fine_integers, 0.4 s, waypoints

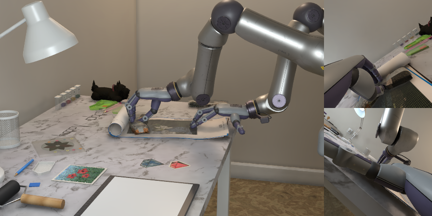R 474 265 717, 42 37 -83, 61 56 56, 101, tips 134 1 35, 29 118 136, 5 119 137, -18 116 134. L 660 428 769, 37 30 -88, -67 -57 -47, 12, tips 17 -35 136, 23 -62 136, 6 -66 137, -13 -61 134. Camera -645 1591 1284, 69 -68 -26, -70 -71 0
47377,26526,71657,11347,25545,7805,10098,13406,99,3485,2871,11785,13618,550,11908,13691,-1763,11589,13384,66008,42837,76928,-24322,11354,-2997,1180,1677,-3541,13579,2338,-6158,13644,550,-6583,13708,-1269,-6129,13376

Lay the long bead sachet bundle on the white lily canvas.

47296,26422,71152,11416,25715,7512,9793,13406,96,3477,2838,11469,13733,550,11575,13786,-1762,11577,13388,67849,44450,76699,-24337,11357,-2998,1078,1649,-3544,13616,2336,-6092,13762,550,-6477,13643,-1268,-5920,13377
